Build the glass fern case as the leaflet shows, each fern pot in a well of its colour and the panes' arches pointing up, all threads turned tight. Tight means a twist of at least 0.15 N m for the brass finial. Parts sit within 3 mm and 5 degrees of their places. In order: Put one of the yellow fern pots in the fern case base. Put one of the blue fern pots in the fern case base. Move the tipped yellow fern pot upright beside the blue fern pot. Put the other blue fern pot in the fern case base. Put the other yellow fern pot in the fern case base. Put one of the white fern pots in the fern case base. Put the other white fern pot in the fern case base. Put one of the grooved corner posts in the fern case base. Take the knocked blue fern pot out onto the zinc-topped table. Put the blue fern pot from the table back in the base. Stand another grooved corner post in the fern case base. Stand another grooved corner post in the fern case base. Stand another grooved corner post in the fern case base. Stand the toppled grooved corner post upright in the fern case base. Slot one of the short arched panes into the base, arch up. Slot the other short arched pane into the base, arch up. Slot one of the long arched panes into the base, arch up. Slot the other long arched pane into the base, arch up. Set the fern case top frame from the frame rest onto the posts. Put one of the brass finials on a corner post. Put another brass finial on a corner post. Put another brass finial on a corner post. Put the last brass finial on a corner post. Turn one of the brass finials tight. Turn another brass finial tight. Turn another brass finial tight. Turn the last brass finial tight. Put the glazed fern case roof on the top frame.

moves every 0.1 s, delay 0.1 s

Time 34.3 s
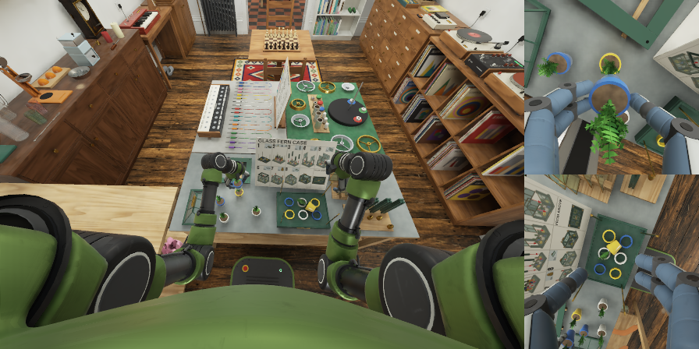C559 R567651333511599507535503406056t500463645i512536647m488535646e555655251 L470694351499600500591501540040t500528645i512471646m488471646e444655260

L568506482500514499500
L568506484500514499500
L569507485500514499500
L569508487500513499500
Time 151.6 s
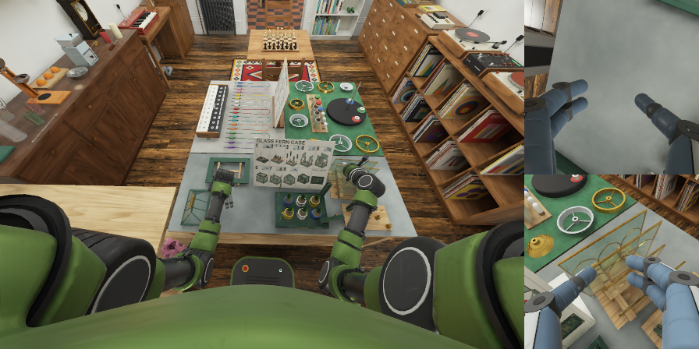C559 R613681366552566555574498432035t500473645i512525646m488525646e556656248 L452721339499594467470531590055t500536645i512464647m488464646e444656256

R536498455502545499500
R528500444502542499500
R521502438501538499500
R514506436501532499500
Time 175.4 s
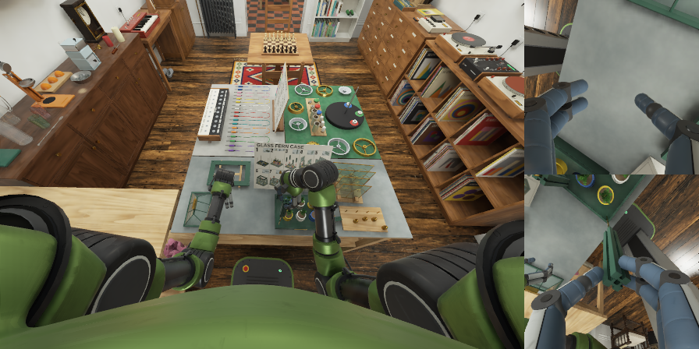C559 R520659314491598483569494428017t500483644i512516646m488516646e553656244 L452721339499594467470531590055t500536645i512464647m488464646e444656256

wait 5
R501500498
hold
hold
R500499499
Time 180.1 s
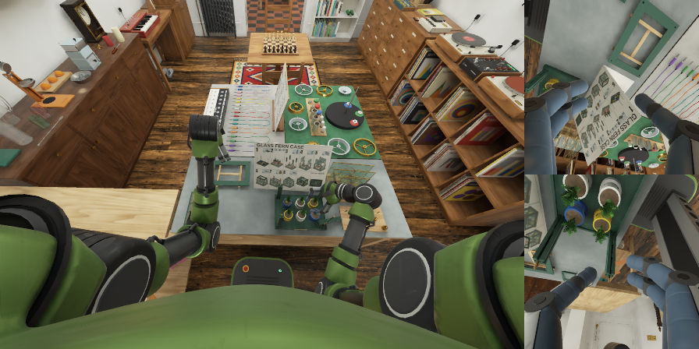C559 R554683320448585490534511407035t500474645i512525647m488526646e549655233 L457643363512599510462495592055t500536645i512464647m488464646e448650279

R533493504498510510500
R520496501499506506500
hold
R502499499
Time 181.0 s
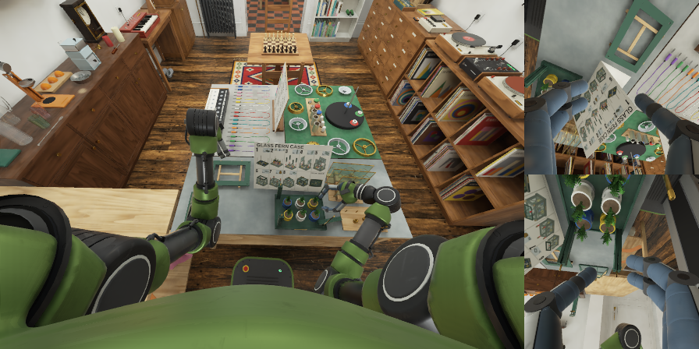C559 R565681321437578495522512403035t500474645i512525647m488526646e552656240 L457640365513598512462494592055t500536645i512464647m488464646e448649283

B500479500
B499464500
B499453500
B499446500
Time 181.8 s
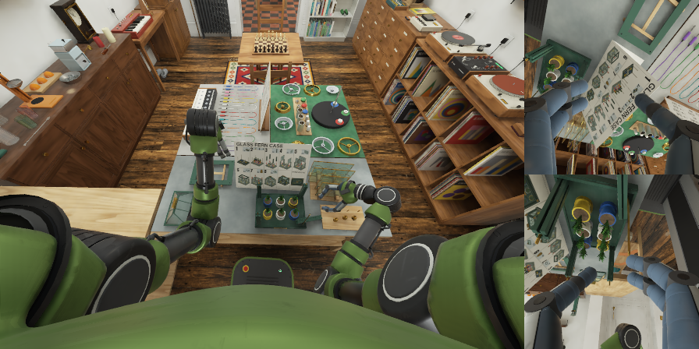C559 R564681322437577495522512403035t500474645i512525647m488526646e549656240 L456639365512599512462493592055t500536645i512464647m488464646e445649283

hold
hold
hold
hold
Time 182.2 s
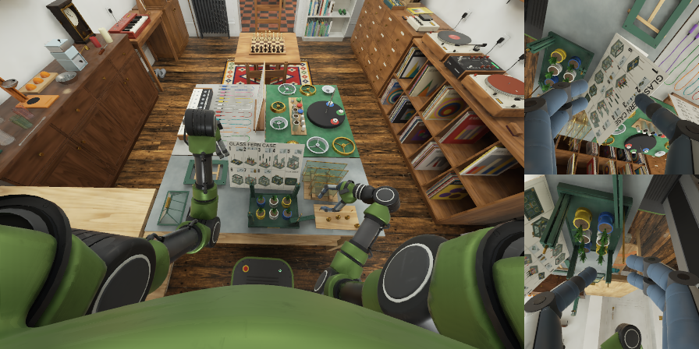C559 R564681322437578495522512403035t500474645i512525647m488526646e550656240 L455640365513598512462494592055t500536645i512464647m488464646e446649283

hold
hold
hold
hold
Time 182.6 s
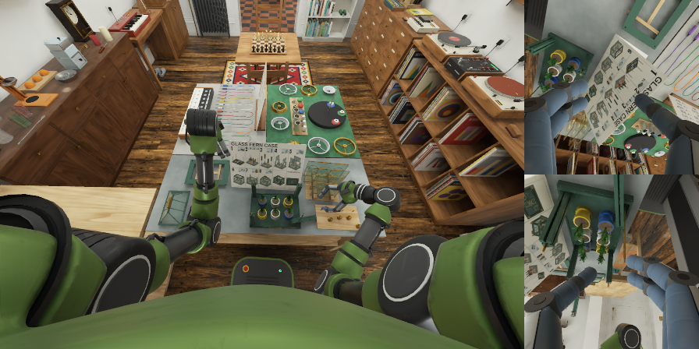C559 R566681321437578495522512403035t500474645i512525647m488526646e553656240 L457640364513598512462494592055t500536645i512464647m488464646e449649283

hold
hold
hold
hold
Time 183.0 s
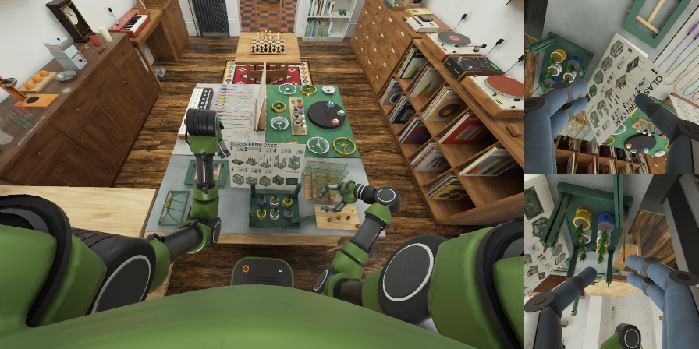C559 R565681321437578495522512403035t500474645i512525647m488526646e552656240 L457640365513598512462494592055t500536645i512464647m488464646e448649283

R500501499
R501509499
R500519499
R500533499
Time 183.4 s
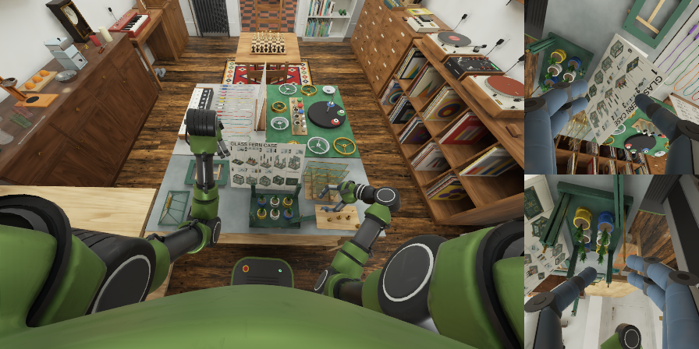C559 R565681321437578495522512403035t500474645i512525647m488526646e552656240 L457640365513598512462494592055t500536645i512464647m488464646e448649283

R499543499
R500553499
R500559500
R501562500
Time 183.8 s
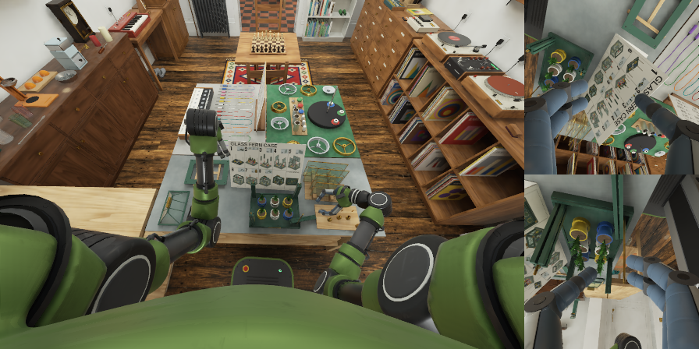C559 R565694322437577495522512403035t500474645i512525647m488526646e551656239 L457640365513598512462494592055t500536645i512464647m488464646e448649283

R501562500
R500558499
R500553499
R500543499
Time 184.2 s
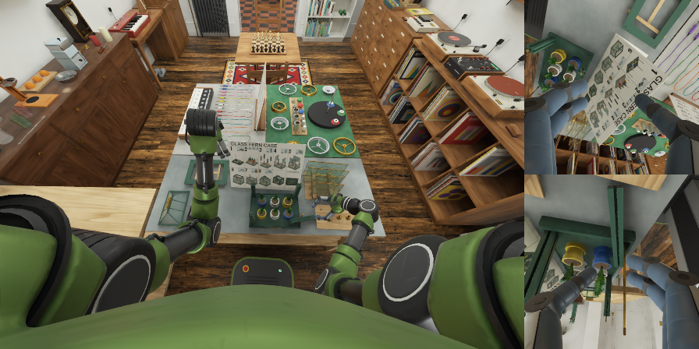C559 R566715322437577495522512403035t500474645i512525647m488526646e552656241 L457640365513598512462494592055t500536645i512464647m488464646e448649283

R500532499
R500519499
hold
R499502499499500500500
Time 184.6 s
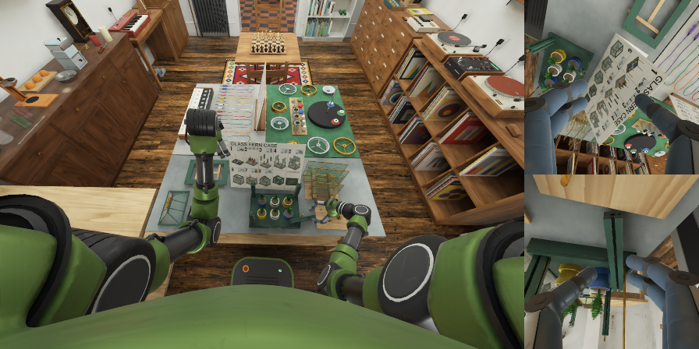C559 R566727322437577495522512403035t500474645i512525647m488526646e555656244 L457640364513598512462494592055t500536645i512464647m488464646e448649283

hold
hold
hold
R501506499
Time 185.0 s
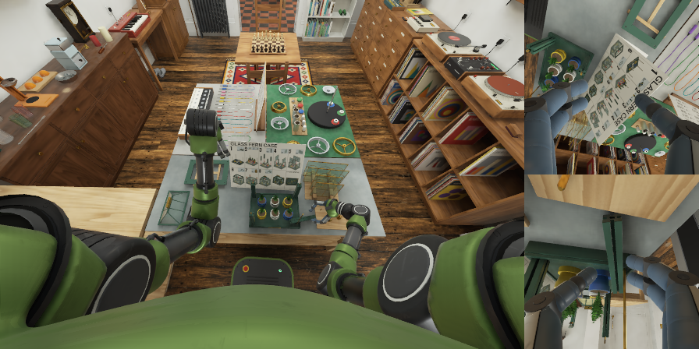C559 R566728322437577494522511403035t500474645i512525647m488526646e555656244 L457640365513598512462494592055t500536645i512464647m488464646e448649283

R502514499501501499500
R502522499
R502525499
R501524499
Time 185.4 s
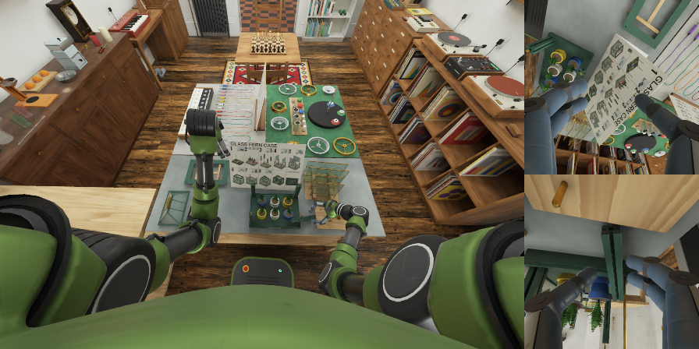C559 R566733322437578495521511403035t500474645i512525647m488526646e556656245 L457640365513598512462494592055t500536645i512464647m488464646e448649283

R501519500
R499512499
hold
hold
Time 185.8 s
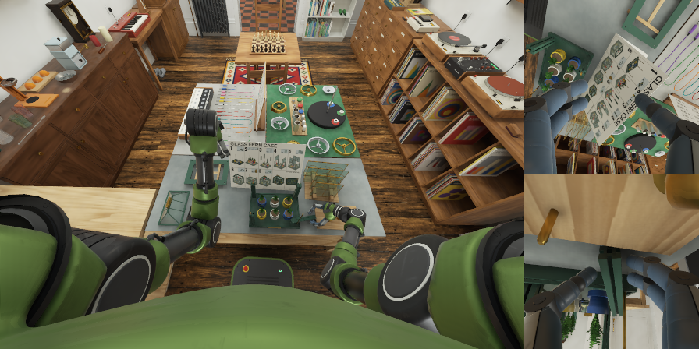C559 R566739322437578495521511403035t500474645i512525647m488526646e558656248 L457640364513598512462494592055t500536645i512464647m488464646e448649283

hold
Rt500504500i500496500m500496500
Rt500512500i500488500m500488500
Rt500512500i500488500
Rt500505500i500496500m500495500
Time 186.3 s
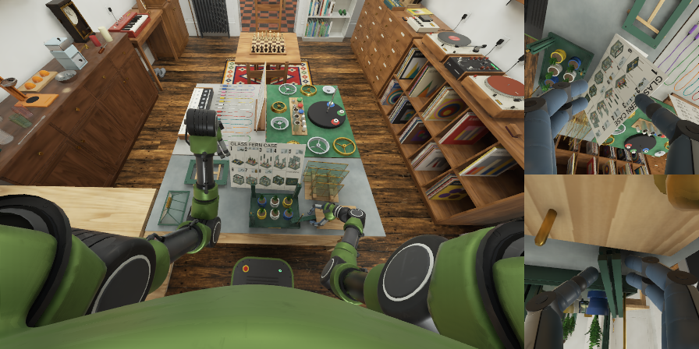C559 R566739322437578496521511403027t500478646i512522647m488522647e558656248 L457640365513598512462494592055t500536645i512464647m488464646e448649283

Rt500504498i500496498m500498499
R500500499t500510495i500492496m500493497
Rt500515493i500488495m500489495
Rm500490496
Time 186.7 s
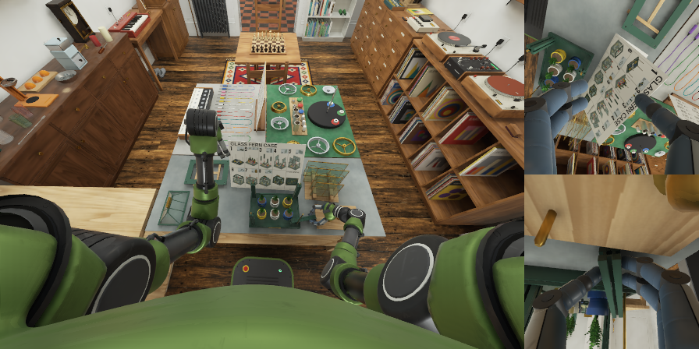C559 R566740322437578495521511403018t500483645i512518646m488518646e558656248 L457640365513598512462494592055t500536645i512464647m488464646e448649283

Rt500513495i500488496m500489496
hold
hold
R499494499t500516493i500484494m500486495
R500490500t500517493m500485495
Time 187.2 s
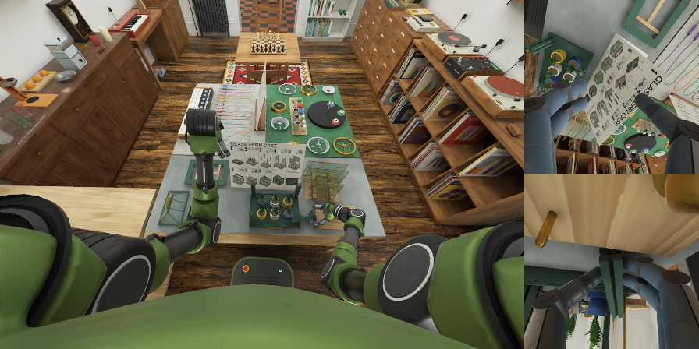C559 R566740322437578496521511403017t500484644i512517646m488518646e558656248 L457640364513598512462494592055t500536645i512464647m488464646e448649283

R501485500m500485494
R504483501
R511480502
R519478505
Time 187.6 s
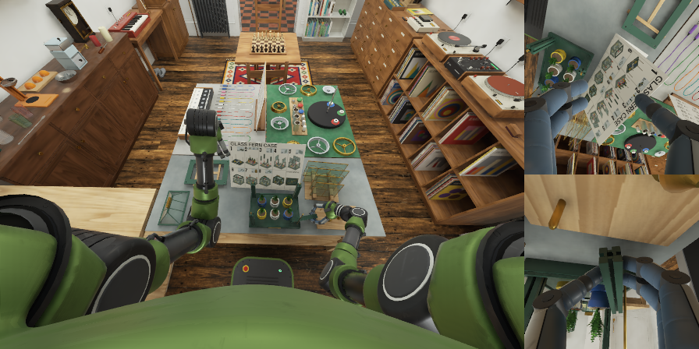C559 R567735322438578496521511403016t500484644i512517646m488517646e557656247 L457640364513598512462494592055t500536645i512464647m488464646e448649283

R527476508
R531475508
R531473508
R527470507
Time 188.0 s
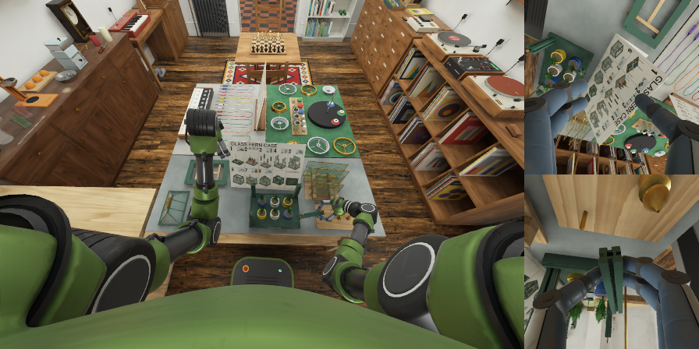C559 R576728325438578496521512403016t500484644i512517646m488517646e560655249 L457640365513598512462494592055t500536645i512464647m488464646e448649283

R519465505
R512462503
R506463501
R504467501
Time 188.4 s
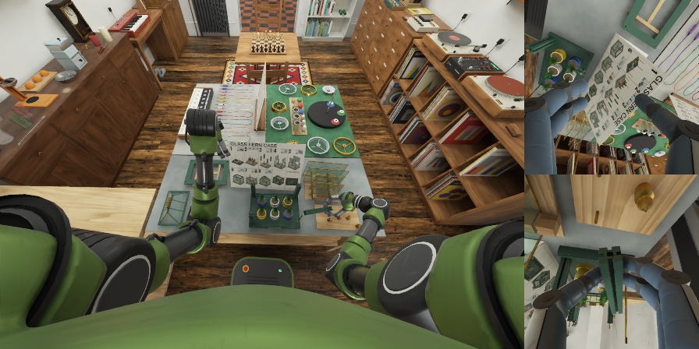C559 R582716327438578496521512403016t500484644i512517646m488517646e562655251 L457640364513598512462494592055t500536645i512464647m488464646e448649283

R502478500
hold
hold
hold
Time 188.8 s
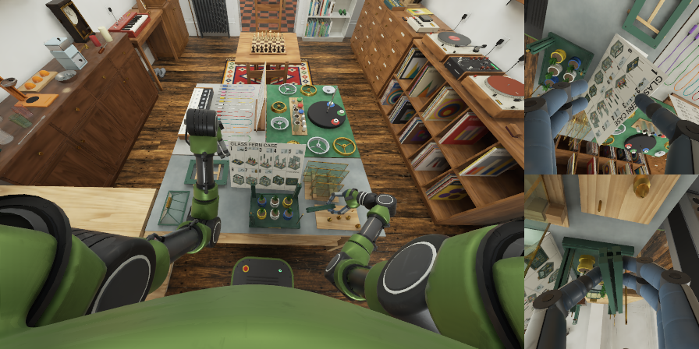C559 R583710327438578496521511403016t500484644i512517646m488517646e562655251 L457640364513598512462494592055t500536645i512464647m488464646e448649283

R499499499
hold
hold
R498499500
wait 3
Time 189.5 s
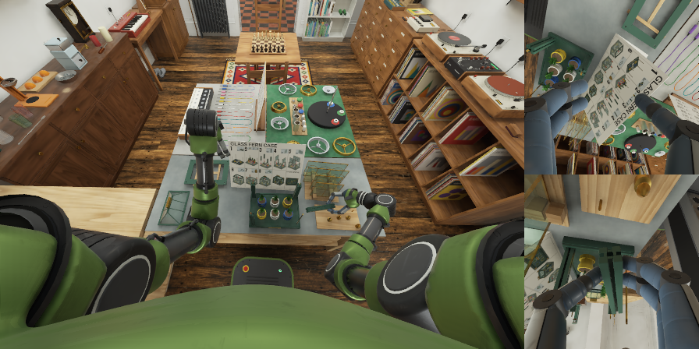C559 R583710327438578495521511403016t500484644i512517646m488517646e562655251 L457640364513598512462494592055t500536645i512464647m488464646e448649283

R498490500500500499500i500484494m500484493
R496481501500501497500
R490468505500501492500
R484458508501502487500
R477447512501503481500
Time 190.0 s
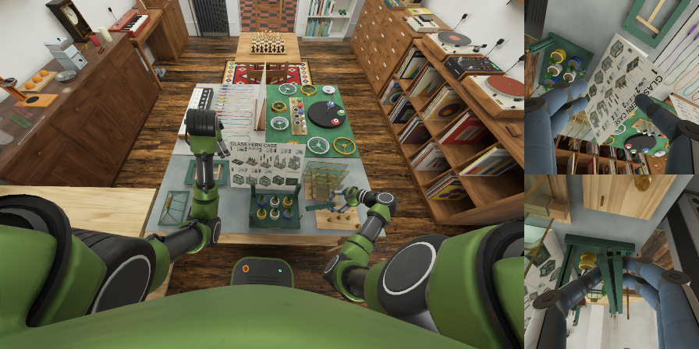C559 R582705328440580496521510403016t500484644i512517646m488517646e560655249 L457640364513598512462494592055t500536645i512464647m488464646e448649283

R473440513501504477500
R470435513501504475500
R470433512502504473500
R470433510502504472500
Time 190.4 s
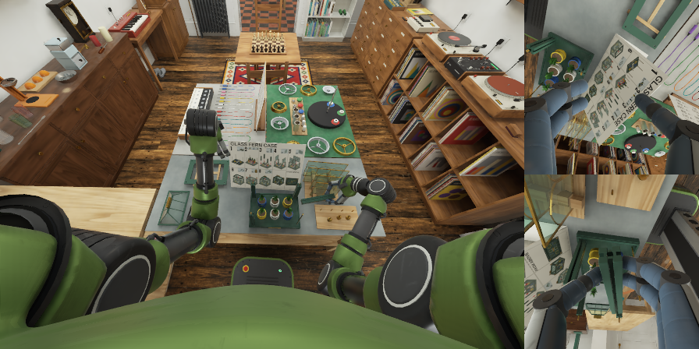C559 R575687332462592498520506402016t500484644i512517646m488517646e555656244 L457640364513598512462494592055t500536645i512464647m488464646e448649283

R471433508502504472500
R471432506502504471500
R472433504501505471500
R472433502501505470500
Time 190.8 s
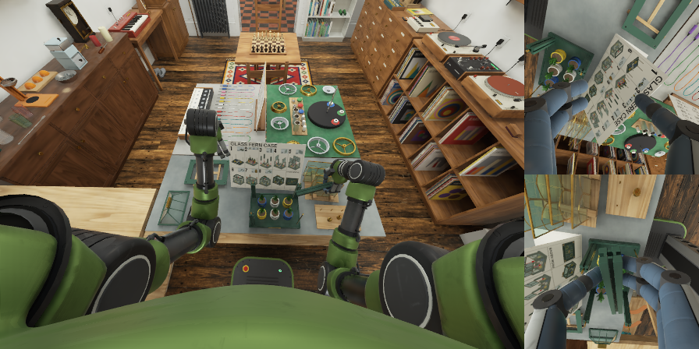C559 R566665336494600501517502401016t500484644i512517646m488517646e554656246 L457640365513598512462494592055t500536645i512464647m488464646e448649283

R473433500501505470500
R473433497501505469500
R474433494501505469500
R475433491501505469500
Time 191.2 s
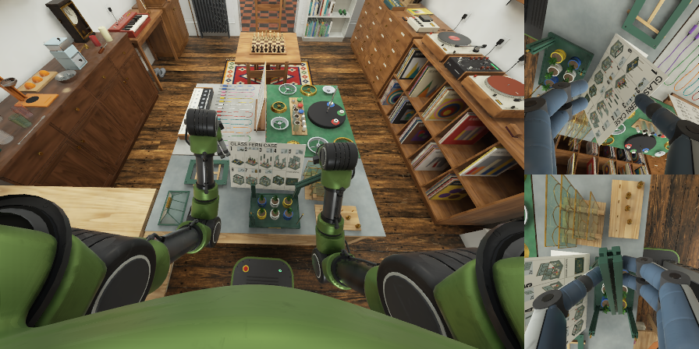C559 R558643336529596502511499401016t500484644i512517646m488517646e551654260 L457640364513598512462494592055t500536645i512464647m488464646e448649283

R477433488501505469500
R479434484501505469500
R481435480500505469500
R484436475500505469500
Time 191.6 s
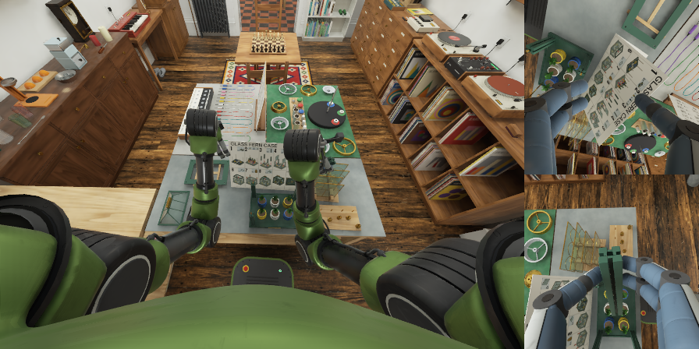C559 R551621333561580502505499400016t500484644i512517646m488517646e538649273 L457640364513598512462494592055t500536645i512464647m488464646e448649283

R487438471500505469500
R493444466500504472500
R497453462500504476500
R503466464500503482500
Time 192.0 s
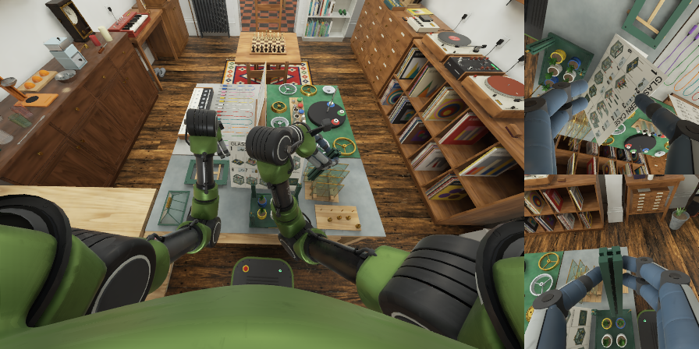C559 R546600324583555499500499400016t500484644i512517646m488517646e526645275 L457640364513598512462494592055t500536645i512464647m488464646e448649283

R506479469
R507489480499501494500
hold
hold
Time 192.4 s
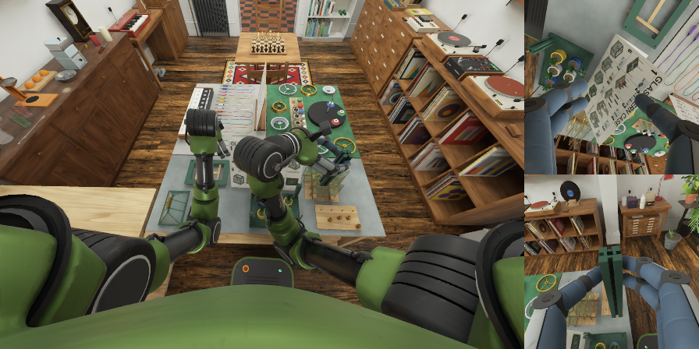C559 R547591314591542498497500400016t500484644i512517646m488517646e522645272 L457640364513598512462494592055t500536645i512464647m488464646e448649283

hold
hold
R500500498500500499500
hold
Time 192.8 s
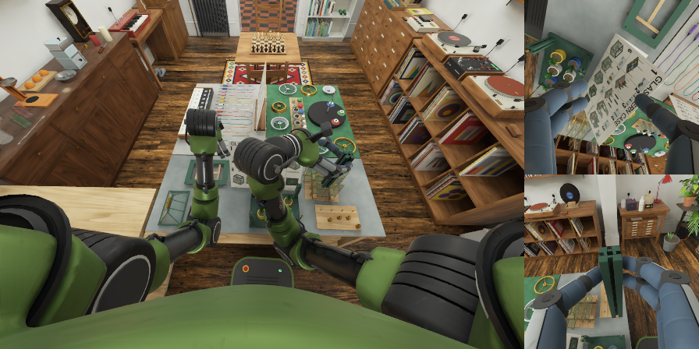C559 R548591313591541497497499400016t500484644i512517646m488517646e522646271 L457640364513598512462494592055t500536645i512464647m488464646e448649283

hold
hold
R501499499
hold
R502499499
